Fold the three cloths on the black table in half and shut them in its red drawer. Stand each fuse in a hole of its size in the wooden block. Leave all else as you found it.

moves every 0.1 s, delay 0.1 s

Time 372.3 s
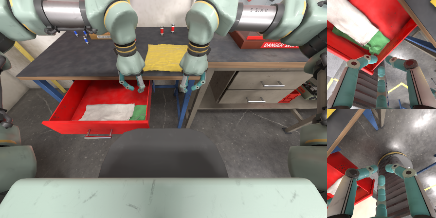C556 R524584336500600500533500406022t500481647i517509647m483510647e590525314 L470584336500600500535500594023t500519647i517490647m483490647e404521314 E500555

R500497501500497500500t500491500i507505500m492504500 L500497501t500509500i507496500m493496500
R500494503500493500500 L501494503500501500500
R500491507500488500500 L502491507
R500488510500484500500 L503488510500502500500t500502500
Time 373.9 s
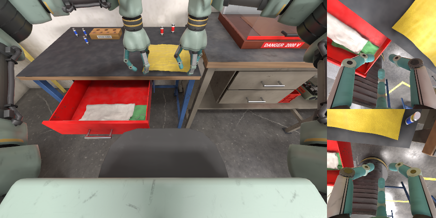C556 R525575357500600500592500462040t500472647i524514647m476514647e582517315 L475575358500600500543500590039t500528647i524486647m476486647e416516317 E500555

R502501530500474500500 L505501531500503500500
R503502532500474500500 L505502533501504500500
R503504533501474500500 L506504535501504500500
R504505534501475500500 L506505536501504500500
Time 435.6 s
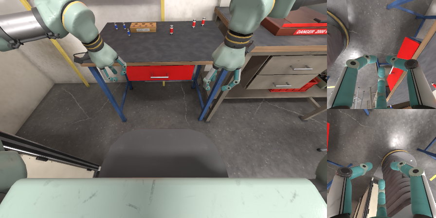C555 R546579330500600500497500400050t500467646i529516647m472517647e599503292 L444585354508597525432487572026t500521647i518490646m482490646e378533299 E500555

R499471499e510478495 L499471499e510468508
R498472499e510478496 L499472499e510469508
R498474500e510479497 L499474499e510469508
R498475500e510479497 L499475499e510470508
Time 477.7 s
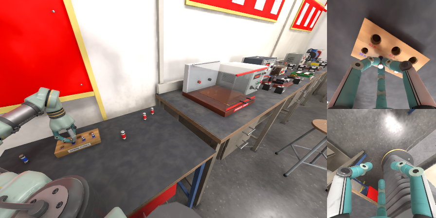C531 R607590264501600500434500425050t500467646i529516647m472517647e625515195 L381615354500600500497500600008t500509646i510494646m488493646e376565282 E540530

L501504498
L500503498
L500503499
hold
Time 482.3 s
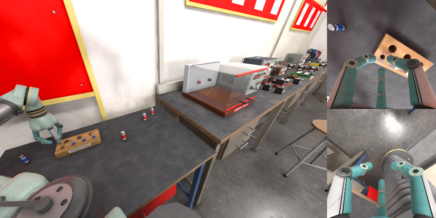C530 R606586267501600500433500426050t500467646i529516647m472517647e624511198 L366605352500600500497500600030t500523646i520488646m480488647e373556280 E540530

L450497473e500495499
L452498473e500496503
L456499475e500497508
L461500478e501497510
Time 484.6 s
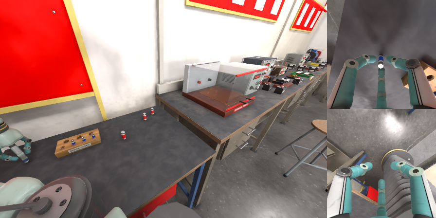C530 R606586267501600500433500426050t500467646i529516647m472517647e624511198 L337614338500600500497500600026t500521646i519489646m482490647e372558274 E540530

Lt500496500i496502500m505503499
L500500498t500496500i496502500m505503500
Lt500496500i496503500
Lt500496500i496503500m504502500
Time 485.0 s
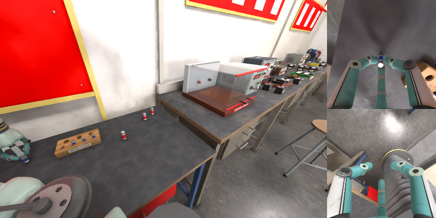C530 R606586267501600500433500426050t500467646i529516647m472517647e624511198 L337614338500600500497500600017t500517646i515491647m487492646e372558274 E540530

Lt500496500i496503500m505503500
Lt500496501i500499500m501500500
Lt500497498i494503496m506503496
Lt500490494i484509490m516508490
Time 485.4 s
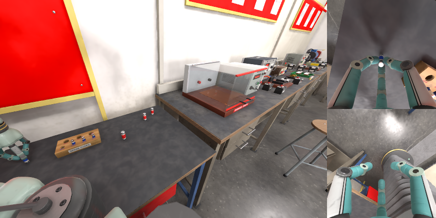C530 R606586267501600500433500426050t500467646i529516647m472517647e624511198 L337614338500600500497500600011t500513647i513492647m488493648e372558274 E540530

Lt500484490i476514484m523514483
Lt500483490i476513484m524513483
hold
hold
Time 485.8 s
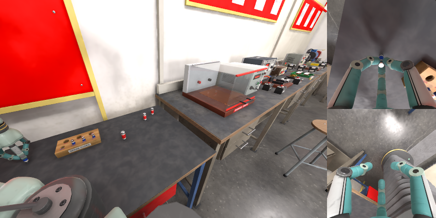C530 R606586267501600500433500426050t500467646i529516647m472517647e624511198 L337614338500600500497500600008t500512646i511494646m490495646e372559274 E540530

hold
L501492498
L502485499
L505476500
L511472503
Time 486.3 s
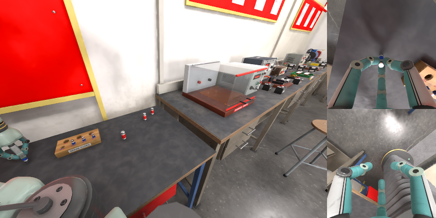C530 R606586267501600500433500426050t500467646i529516647m472517647e624511198 L337612338500600500497500600008t500512646i511494646m490495646e372557274 E540530

L523472509e502489514
L535476514e502492515
L544484519e502499517
L547491520e502502520
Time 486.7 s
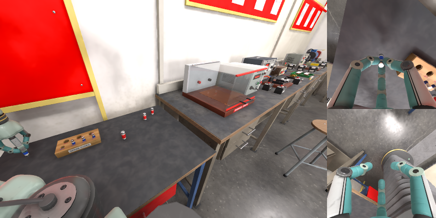C530 R606586267501600500433500426050t500467646i529516647m472517647e624511198 L342604341500600500497500600008t500512646i511494646m490495646e372553275 E540530

L549495521e503504520
L549498520e503506524
L546499519500500499500e504507524
L541499517e504507527
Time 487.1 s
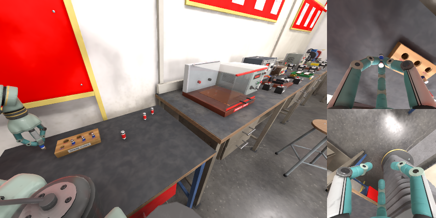C531 R607590264501600500434500425050t500467646i529516647m472517647e625515195 L356606341499600500496500600008t500512646i511494646m490495646e374557271 E540530

L533503513
L525507509
L515507505
hold
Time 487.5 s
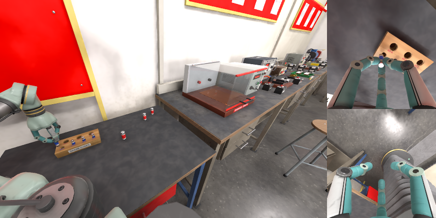C530 R606586267501600500433500426050t500467646i529516647m472517647e624511198 L369603352500600500497500600008t500512646i511494646m490495646e373555281 E540530

hold
hold
hold
L501501498
L501503499
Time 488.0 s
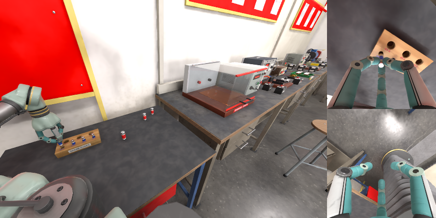C530 R606586267501600500433500426050t500467646i529516647m472517647e624511198 L371604353500600500497500600008t500512646i511494646m490495646e373556281 E540530

L501505499
L501506499
L501505499
L500505499
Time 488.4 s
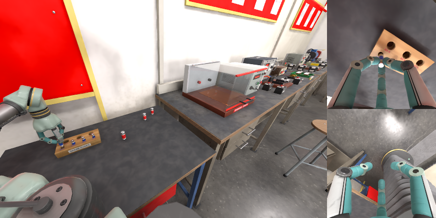C530 R606586267501600500433500426050t500467646i529516647m472517647e624511198 L371606354500600500497500600008t500512646i511494646m490495646e373557281 E540530

L500504499
L500504498t500483490i477511485m524512483
L500505498
L500507498
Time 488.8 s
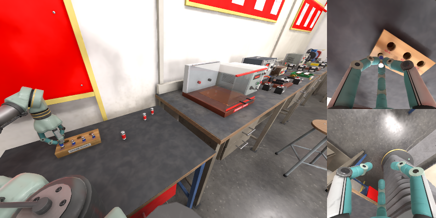C530 R606586267501600500433500426050t500467646i529516647m472517647e624511198 L371607354500600500497500600008t500511645i511494646m490495646e373558282 E540530

L500499499
hold
hold
hold
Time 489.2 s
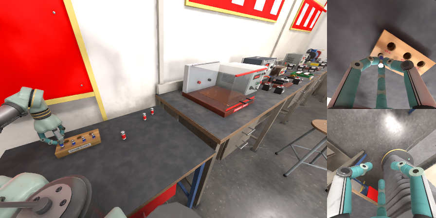C530 R605587268501600500433500426050t500467646i529516647m472517647e624511199 L371607354500600500497500600008t500511645i511494646m490494646e373558282 E540530

hold
hold
R500500498
L500499497
hold
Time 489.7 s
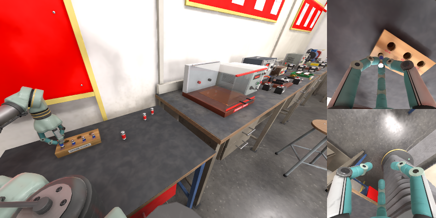C530 R606586267501600500433500426050t500467646i529516647m472517647e624511198 L371607354500600500497500600008t500511645i511494646m490494646e373558282 E540530

L499498496
L499499497
L500500497
L500502498
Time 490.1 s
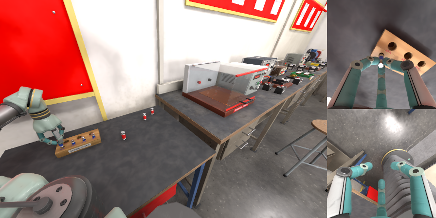C530 R606586267501600500433500426050t500467646i529516647m472517647e624511198 L371607353500600500497500600008t500511645i511494646m490494646e373557281 E540530

L500504498
L500505499
L500506499
L501506498
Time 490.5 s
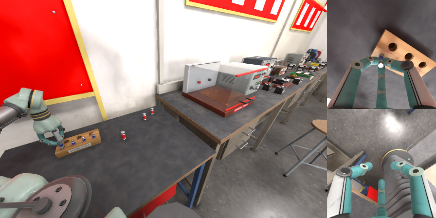C530 R606586267501600500433500426050t500467646i529516647m472517647e624511198 L370608353500600500497500600008t500511645i511494646m490494646e373558281 E540530

L501507498
L501507498
L500507498
L500506498
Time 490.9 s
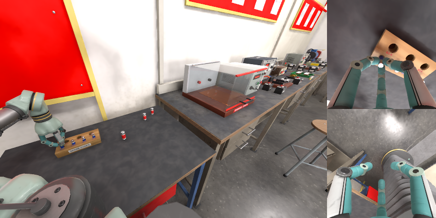C530 R606586267501600500433500426050t500467646i529516647m472517647e624511198 L371610353500600500497500600008t500511645i511494646m490494646e373559281 E540530

L500505498
L501504498
L501503499
L501503499
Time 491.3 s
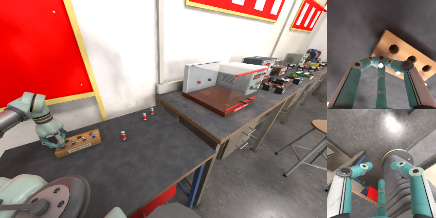C530 R606586267501600500433500426050t500467646i529516647m472517647e624511198 L371612353500600500497500600008t500511645i511494646m490494646e373560281 E540530

hold
L500502498
L500502498t500484491i476511485m524511484
L500503498
L500499499
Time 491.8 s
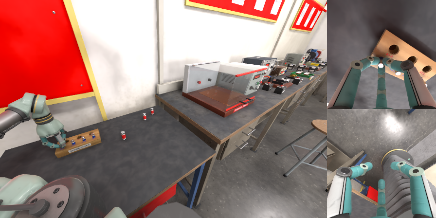C530 R606587267501600500433500426050t500467646i529516647m472517647e624511198 L371613353500600500497500600008t500511645i511494646m490494646e373561281 E540530

L500499498
hold
hold
R500500498
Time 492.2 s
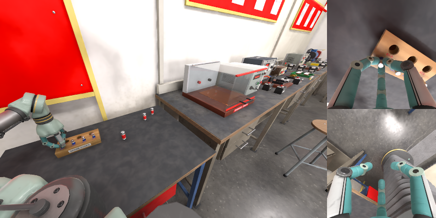C530 R605586268501600500433500426050t500467646i529516647m472517647e624511198 L371613353500600500497500600008t500511645i511493646m490494646e373560281 E540530

hold
Lt500486492i478510486m522511485
Lt500494497i489505495m511505495
Lt500501500i500500501m500499500
Lt500502500i501499500m499499500
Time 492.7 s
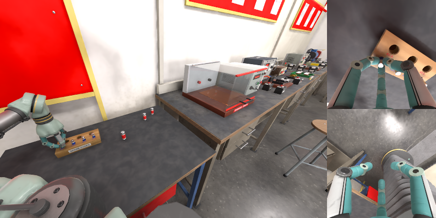C530 R605586267501600500433500426050t500467646i529516647m472517647e624511198 L371613353500600500497500600009t500512645i512493646m489494647e373560281 E540530

Lt500503500i502498500m498499500
Lt500503499i503498499m497498499
Lt500510500i509495499m490494499
Lt500511501i510495500m489493500
